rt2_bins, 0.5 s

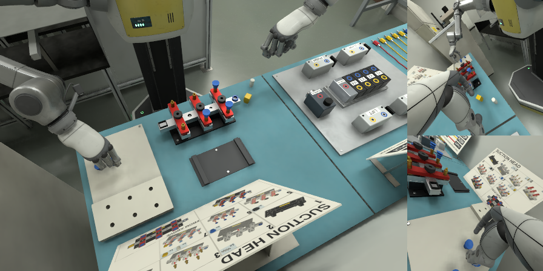R 573 -215 49, 0 0 -100, 76 64 0, 26, tips 14 21 134, 16 80 135, 7 47 80, -11 43 71. L 393 354 152, 0 0 -100, -18 98 0, 28, tips 15 -20 122, 16 -82 123, 7 -47 80, -11 -43 71. Base. Camera 911 -21 642, -50 13 -86, 25 97 0

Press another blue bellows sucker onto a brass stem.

0 128 127 114 128 128 128 241 129 138 127 129 118 127 128 128 127 128 128 128 128 128 128 128 128 128 186 128 128 128 128 128 128 128 128 128 128 128 128 128 128 128
